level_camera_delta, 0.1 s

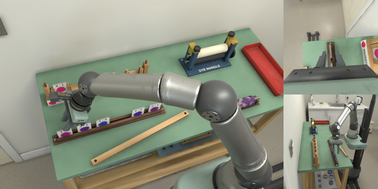R -186 835 414, -43 89 -16, -35 0 94, 28. Base. Camera 940, 8 83 55, 100 -10 0

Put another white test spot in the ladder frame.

R501504499500500500500 B500500500
